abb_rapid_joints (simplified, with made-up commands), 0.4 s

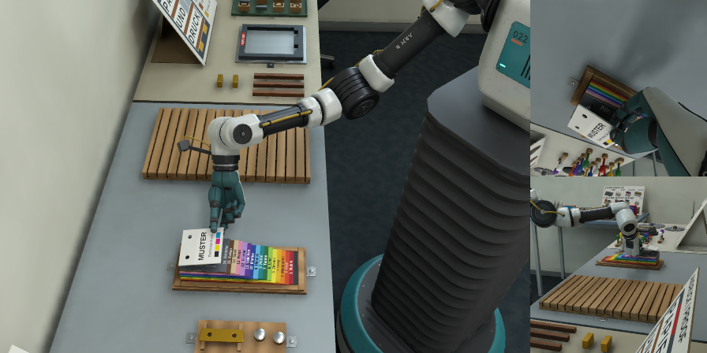R joints 31 19 64 52 -75 127, 616 -276 898, 69 70 -20, -22 -7 -97, 0, tips 14 40 124, 24 53 125, 5 52 125, -10 43 56, -22 42 50. Torso joints 438. Base. Camera 954 361 1853, -41 -54 -74, -80 61 0
MoveAbsJ [30.9,18.9,63.8,52.3,-74.8,126.9], v10, fine, tool0;
g_MoveTo 0.0;
Set_thumb [14.3,39.9,123.8];
Set_index [23.5,53.1,124.9];
Set_middle [4.7,52.1,125.2];
Set_ring [-9.8,42.9,56.0];
Set_little [-22.2,42.1,50.5];
Set_torso [438.5];
Set_base [0.0,0.0,0.0];

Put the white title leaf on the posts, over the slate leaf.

MoveAbsJ [31.3,18.6,61.2,52.5,-73.4,125.1], v30, fine, tool0;
g_MoveTo 0.3;
Set_thumb [14.7,57.9,116.7];
Set_index [21.5,44.3,121.1];
Set_middle [4.9,42.5,120.4];
Set_ring [-9.9,42.2,55.7];
Set_little [-21.9,42.1,50.3];
Set_base [0.2,0.0,0.0];
